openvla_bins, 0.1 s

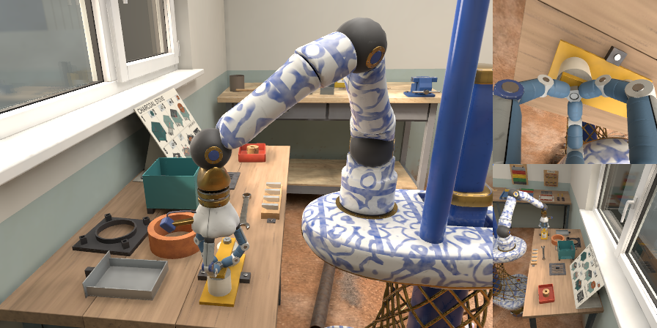R -56 208 746, 3 93 36, 24 -35 90, 13, tips 0 -15 133, 12 7 132, -12 7 133. Base. Camera 523, -2 -93 -36

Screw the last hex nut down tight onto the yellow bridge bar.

128 128 128 128 128 128 0 128 128 128 128 128 128 128 128 128 128 128 128
